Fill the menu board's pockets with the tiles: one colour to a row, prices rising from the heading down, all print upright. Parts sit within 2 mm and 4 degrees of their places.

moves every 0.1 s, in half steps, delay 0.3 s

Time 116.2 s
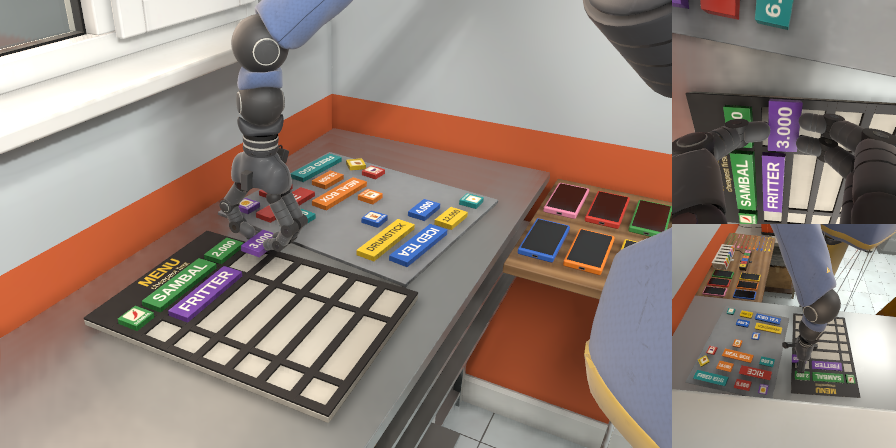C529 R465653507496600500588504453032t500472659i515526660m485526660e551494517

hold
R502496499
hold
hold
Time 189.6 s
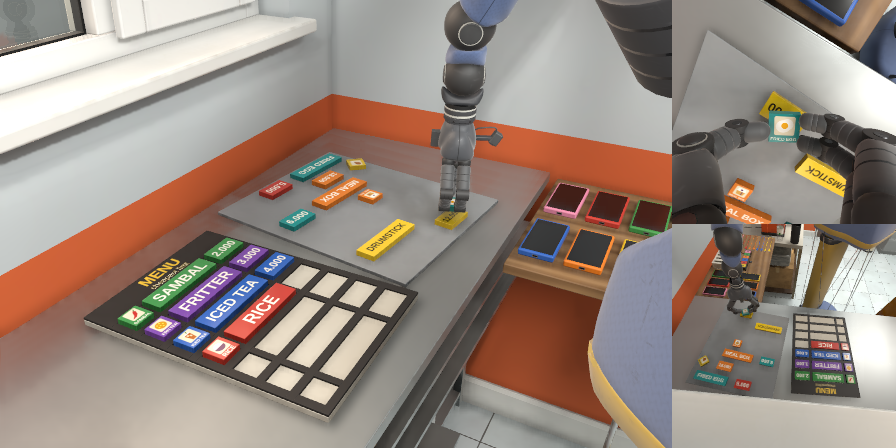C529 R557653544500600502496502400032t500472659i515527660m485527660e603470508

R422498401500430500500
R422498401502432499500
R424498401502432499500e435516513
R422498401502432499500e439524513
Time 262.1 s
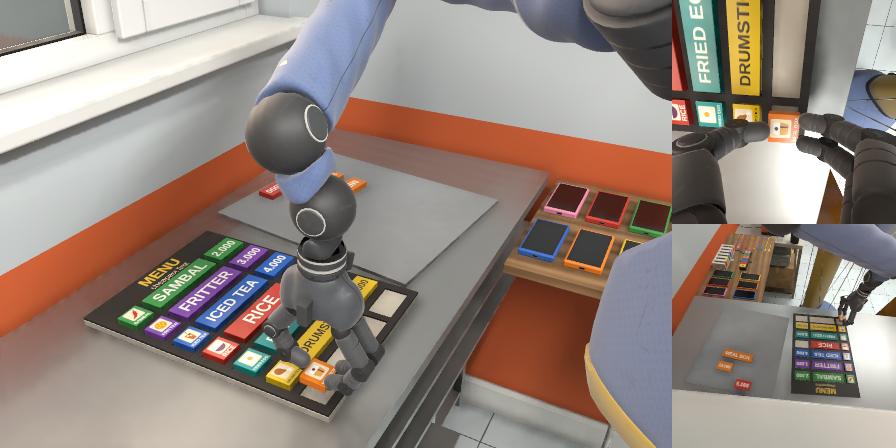C529 R496653421498600507589505454032t500472659i515526660m485526660e521528512

hold
R503498497
R505498496
hold
R504496499
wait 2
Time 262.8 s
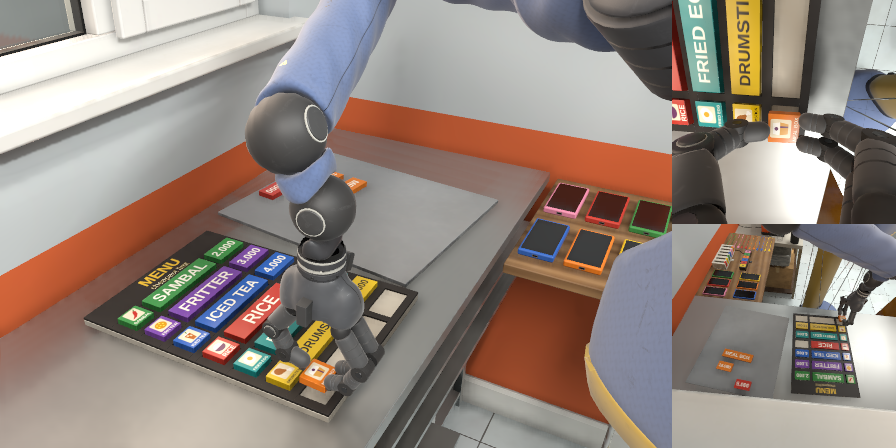C529 R496653421498600507589505454032t500472659i515526660m485526660e521528512

R500506500499500498500
R499516503
R499520503
R502516499
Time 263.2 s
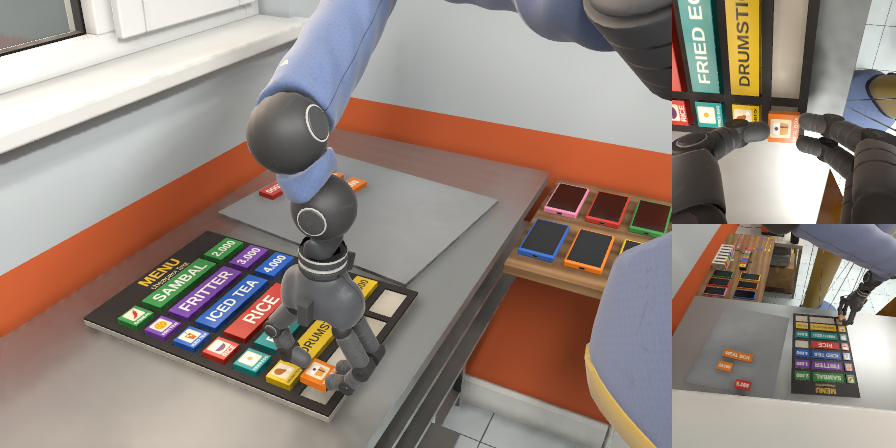C529 R496653421498600507589505454032t500472659i515526660m485526660e521528512

R504510499
R504506499
R503502497
R503502495499500498500
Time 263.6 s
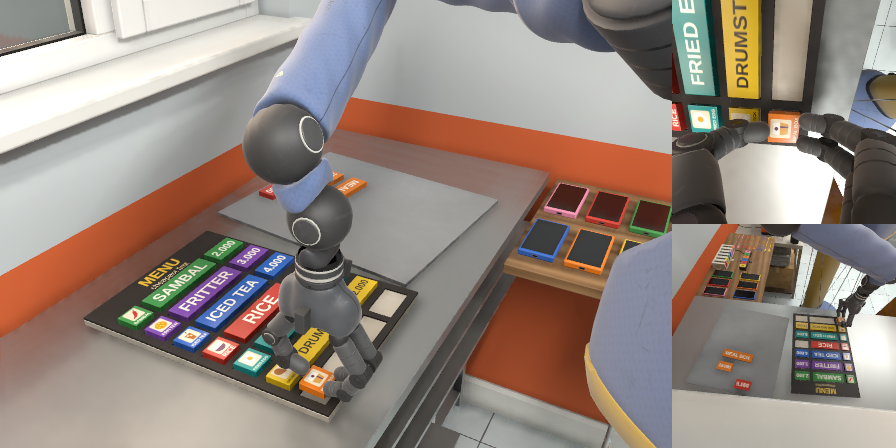C529 R495657422499600506589504454032t500472659i515526660m485526660e521529512

R503502497492500496500
R502504499488500495500
R501500502491500499500
hold
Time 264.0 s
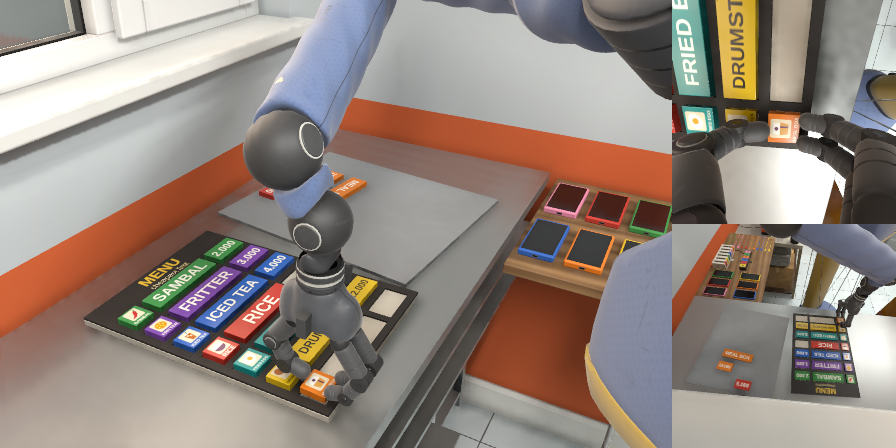C529 R496659421499600506589504454032t500472659i515526660m485526660e520530512

R501498497498500501500
R501498497
hold
Rt500504499i500496499m500496499
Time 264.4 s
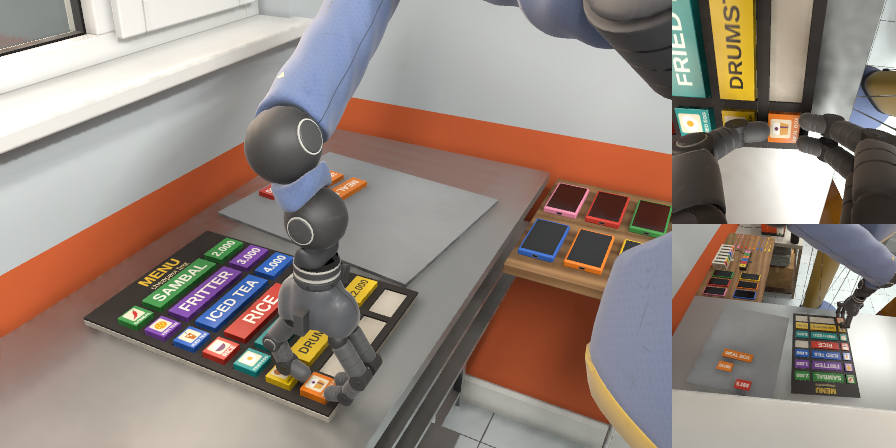C529 R496659422501600501589500454032t500472659i515526660m485526660e524526513

Rt500501500i500499500m500499500
R502496499t500499500i500501500m500501500
R502490499t500497500i500502500m500502500
R504482499i500503500m500503500
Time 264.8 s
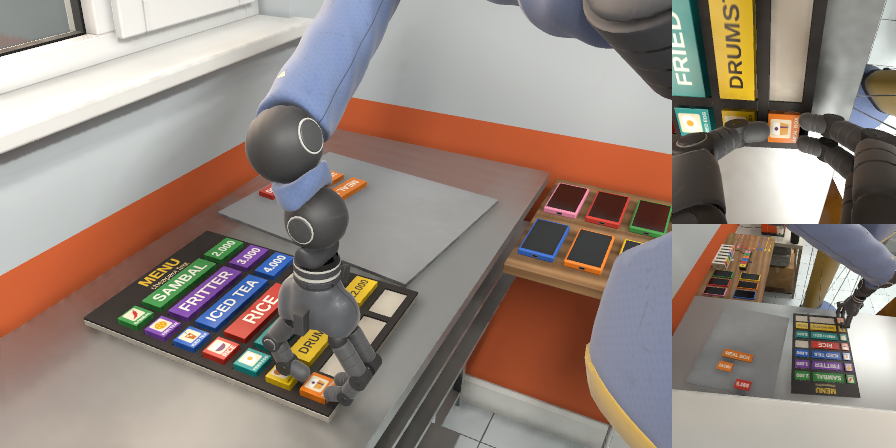C529 R495659421501600500589499454032t500472659i515526660m485526660e524525514

R503474503
R504466511
R504464526
R504466545500502500500
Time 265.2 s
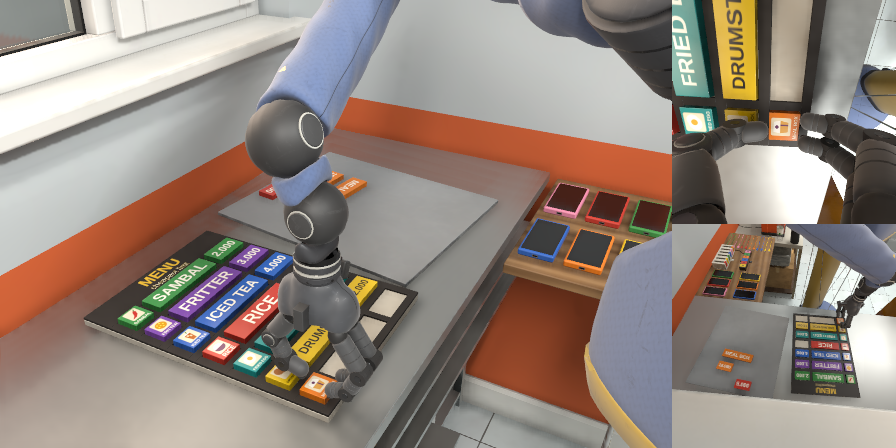C529 R496657422501600500589499454036t500469659i515528660m485529660e525524514

R505472568
R507478588500502500500e584412513
R509482604500504500500
R508486617
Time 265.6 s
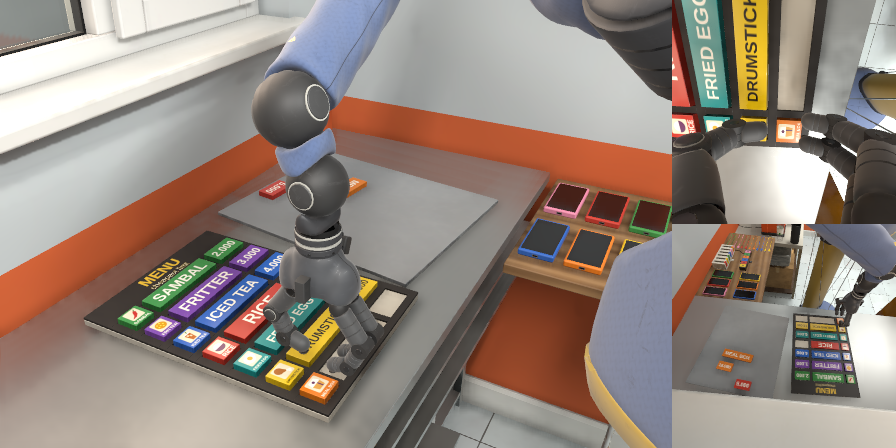C529 R496651429501600500588499453037t500469659i515529660m485529660e531515516

R508490623501504502500
R508496623501504502500
R508498623501504502500e565442494
R508496622500504500500e557456494
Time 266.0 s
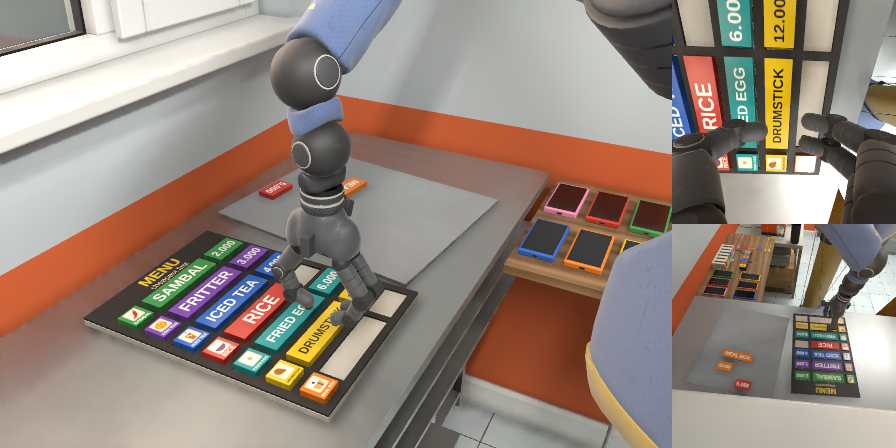C529 R497648452501600500587499451038t500469659i515529660m485529660e548497518

R508496622500504500500
R507496620501504502500
R508498622501504502500
R508496623501504502500e526482496
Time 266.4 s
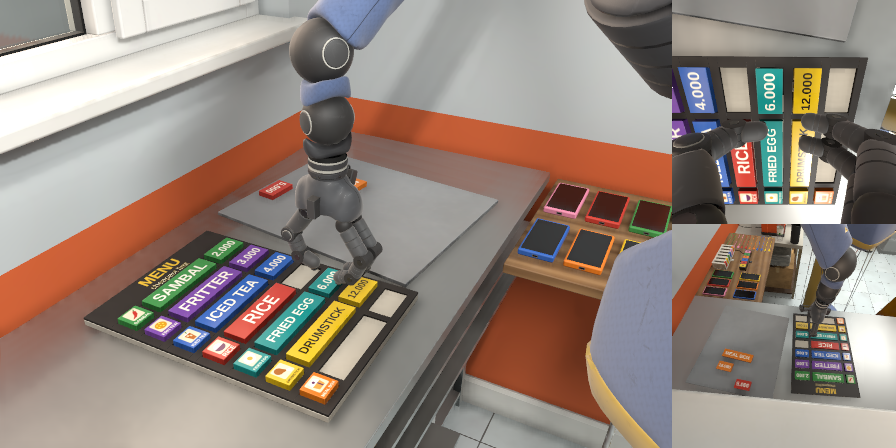C529 R498648478501600500586499449038t500469659i515529660m485529660e562484516

R510498623503504501500e516494499
R508496622503504501500e508498499
R508498622502504499500e498502501
R508496622500504500500e494508502
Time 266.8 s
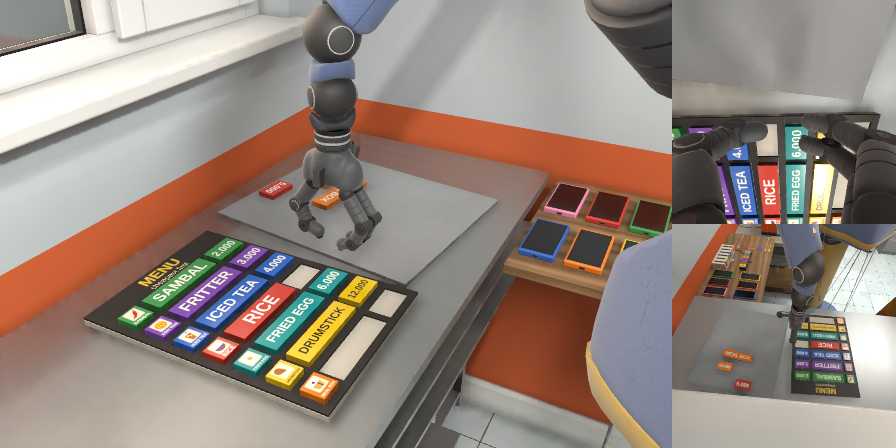C529 R500648504500600499584499446038t500469659i515529660m485529660e569477514

R508496622501504502500e490512503
R508498622503504501500e485516505
R507500620503504501500e477524507
R507502618502504499500e474532511
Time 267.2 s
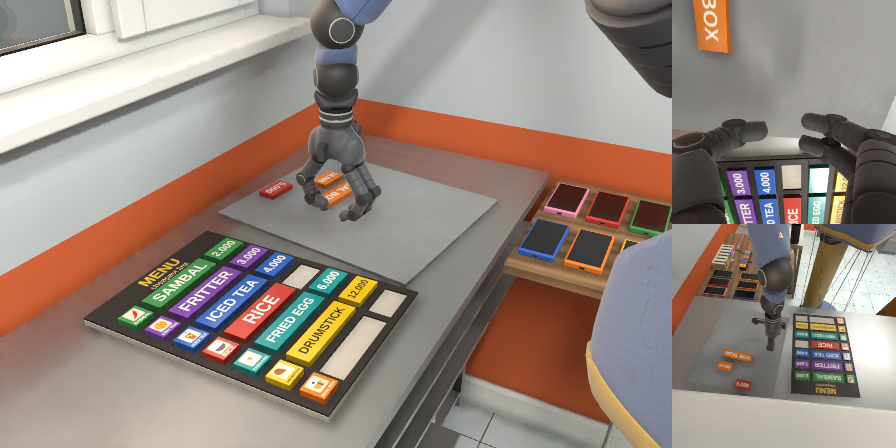C529 R501648530501600499583499444038t500469659i515529660m485529660e570476514

R509506611502504499500
R505508599503504501500
R505512580
R505512561
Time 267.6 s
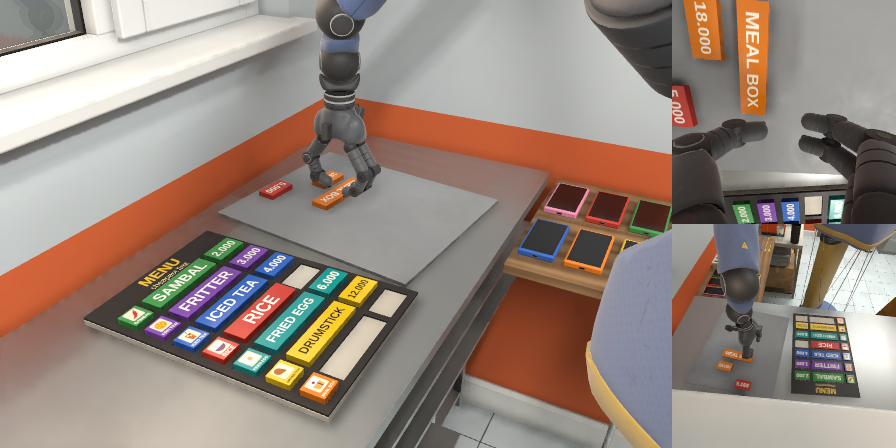C529 R502649556500600499581499441038t500469659i515529660m485529660e568479515

R505512541
R501510523503502501500
R501504510
hold
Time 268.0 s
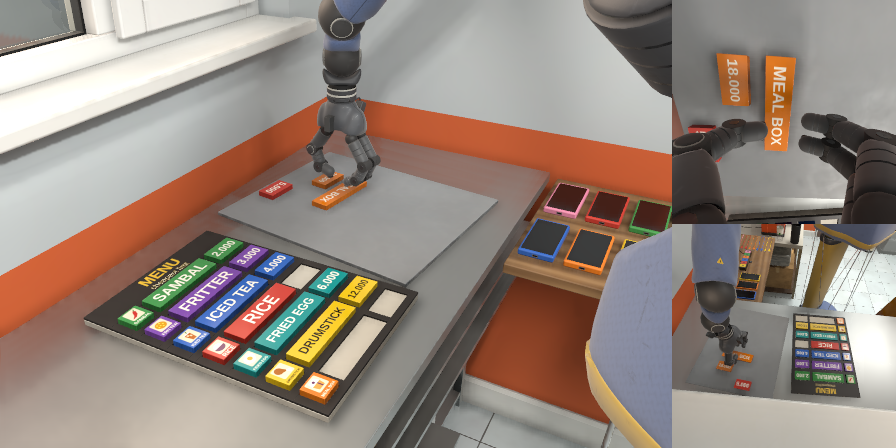C529 R504652572500600499580499440038t500469659i515529660m485529660e563484516

hold
hold
hold
hold
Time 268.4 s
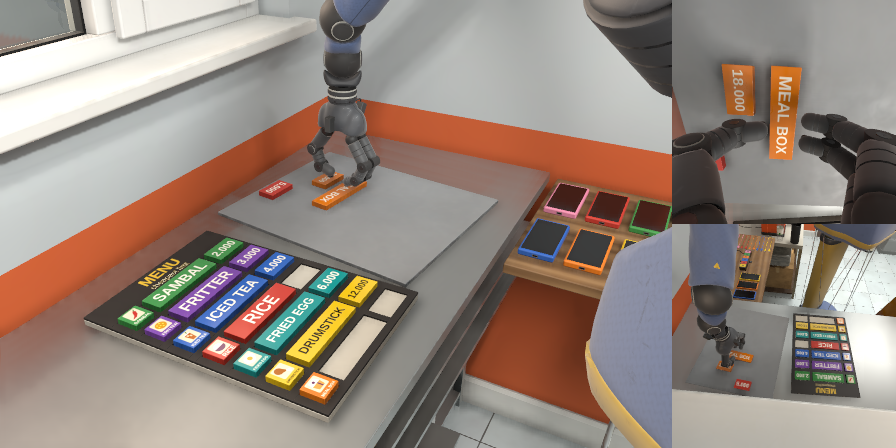C529 R504653574500600500580500440038t500469659i515529660m485529660e561486517

R499498496
hold
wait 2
R502506499
R502516499
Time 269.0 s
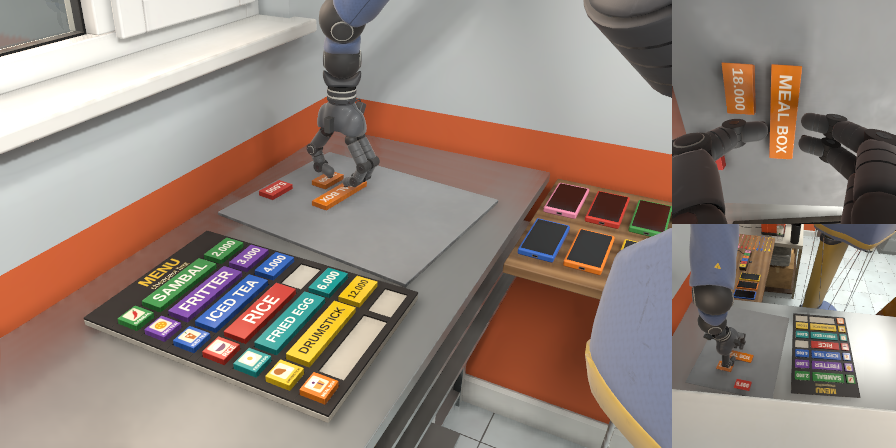C529 R503653574500600500580500440038t500469659i515529660m485529660e561486517

R500524500
R500524500
R502520499
R502514499
R501506497
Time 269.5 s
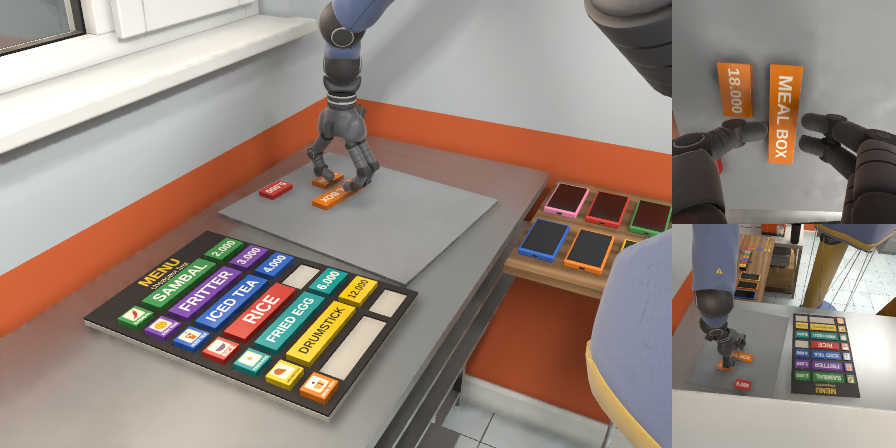C529 R503657574500600500580500440038t500469659i515529660m485529660e560489517

R501500497
hold
hold
Rt500507500i500495500m500495500
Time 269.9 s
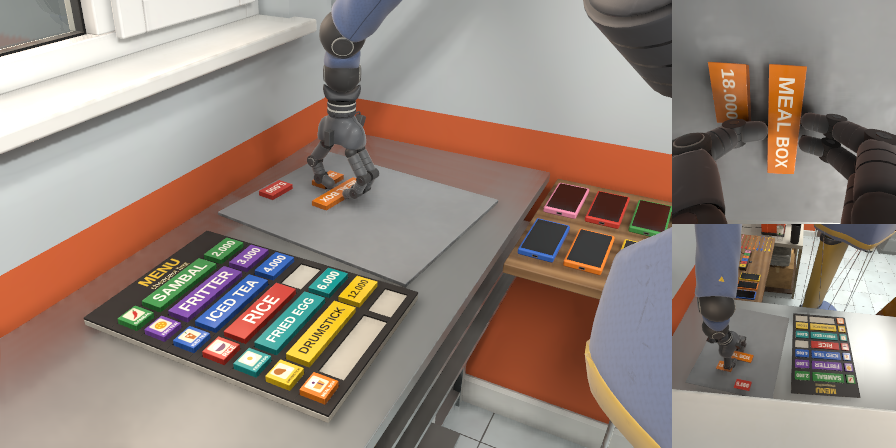C529 R503661574500600500580500440038t500469659i515529660m485529660e558491518

hold
Ri500495500m500495500
Rt500500498i500498499m500499499
Rt500503497i500497498m500498498
Rt500505497i500496498m500496498
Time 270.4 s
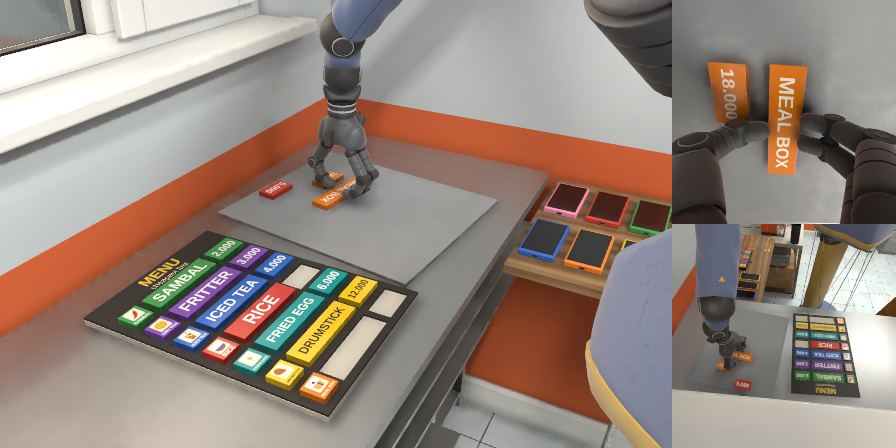C529 R503661574500600500580500440032t500472660i515527661m485527661e558491518

R501492497t500506497
R501484497i500495499
R501476496500502500500t500506497
R501472489500506500500i500495498m500495498e506500500
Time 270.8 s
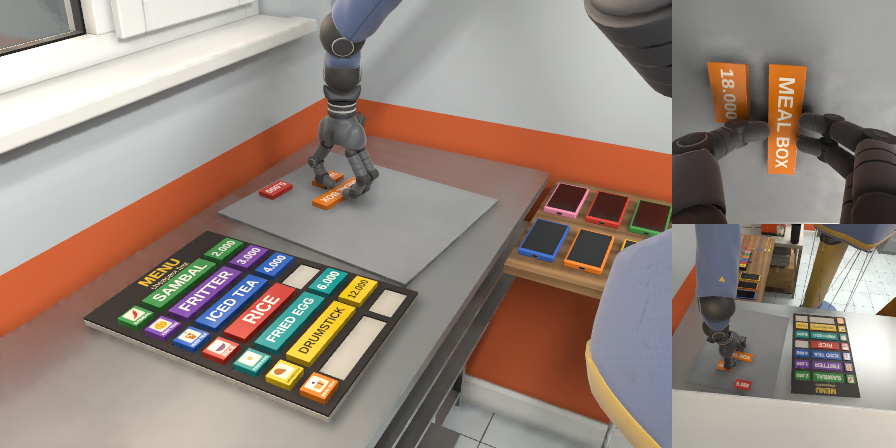C529 R503661574500600500580500440032t500472659i515526660m485526660e558491518

R503474476500514500500e513502502
R504476461500526500500
R502478441500540500500
R503482417498552501500
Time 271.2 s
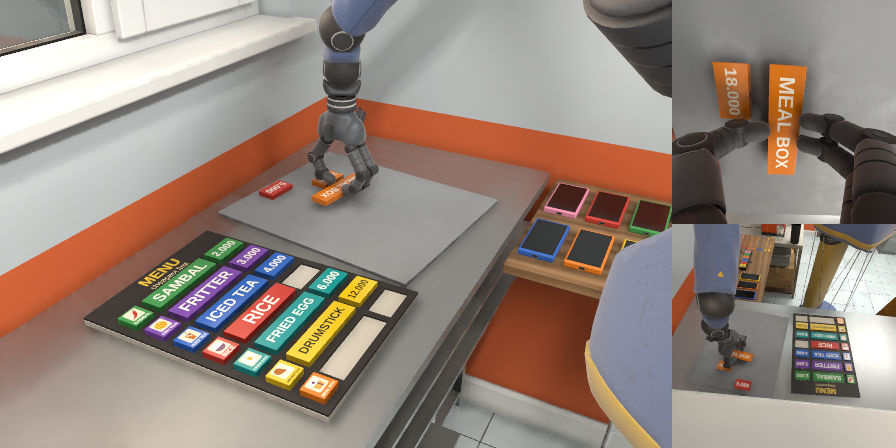C529 R503657574500600500579500438032t500472659i515526661m485527660e560489517

R502484396498566501500
R504488383498576501500e553508502
R505492374498582501500
R505496374496584501500
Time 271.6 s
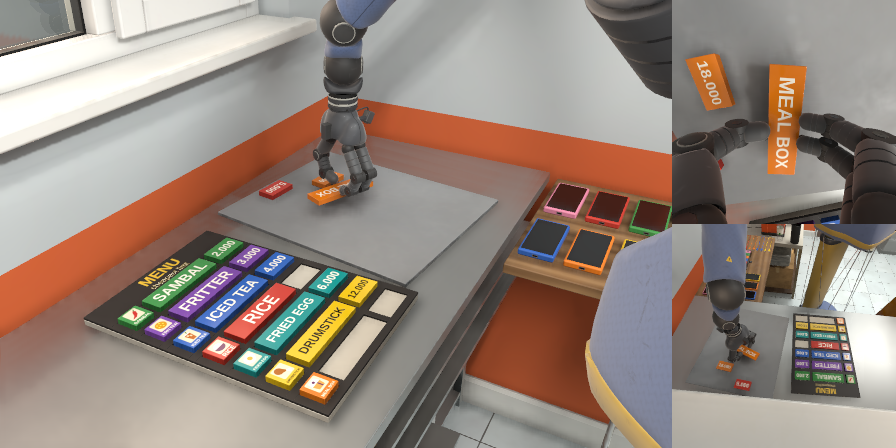C529 R504653562499600500559501419032t500472659i515526660m485526660e568485517

R504498375496582501500
R504498377496582501500e527526504
R504498377496580501500e523530505
R502498377496580501500e513530506
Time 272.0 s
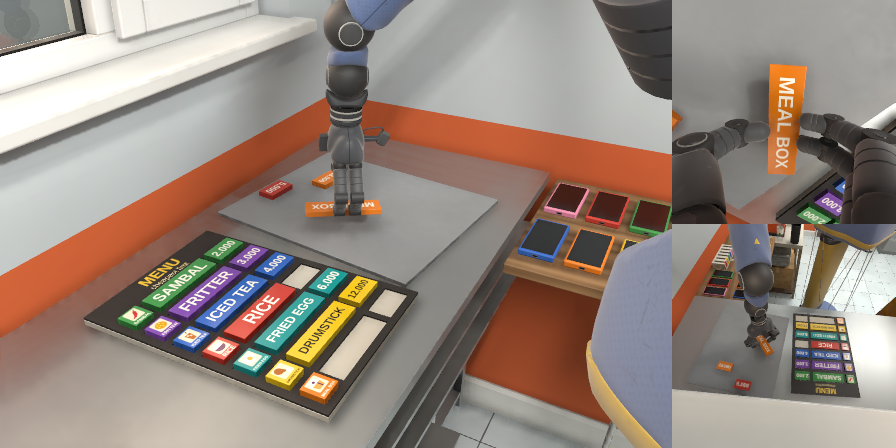C529 R505652537498600501506501400032t500472659i515526660m485526660e580485517

R503498379496580501500e502528506
R504498383496576501500e496528506
R504498383496576501500e490528508
R505498385496576501500e482528508
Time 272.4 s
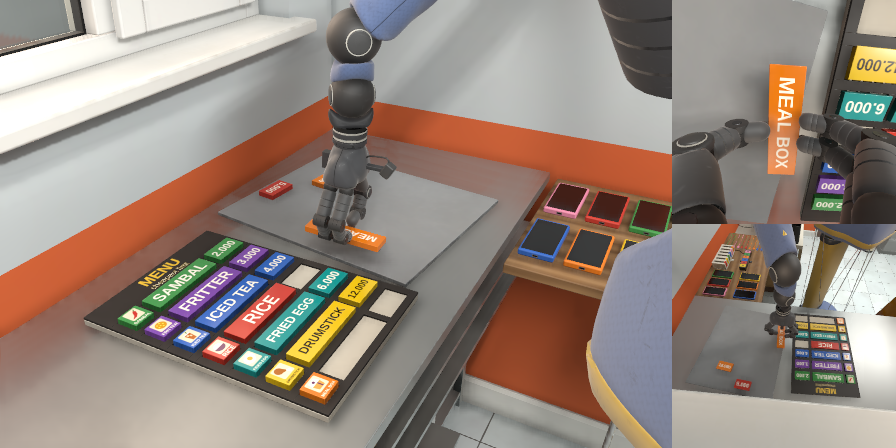C529 R505652511497600501449500414032t500472659i515526660m485526660e587489517

R502498388494574502500e475530508
R502498390494572502500e469530508
R503498392496570501500e459532509
R503500394496568501500
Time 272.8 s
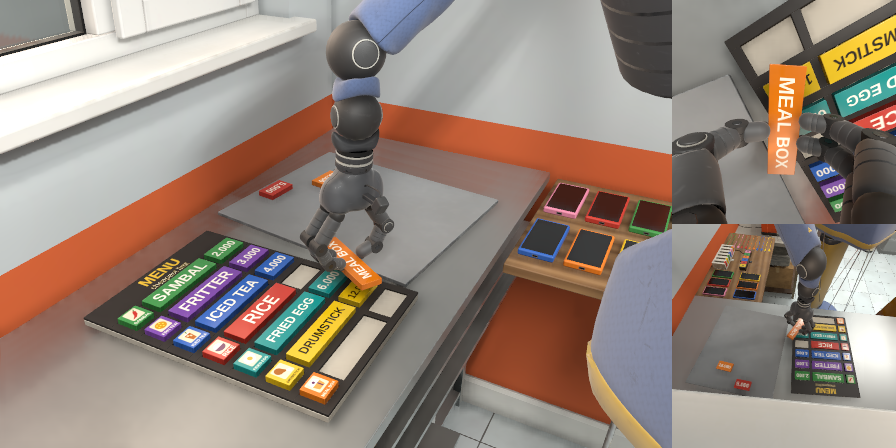C529 R506652487497600502411498454032t500472659i515526660m485526660e585494518

R505500398496568501500
R505500404496564501500
R504500421496552499500
R502500441496538499500
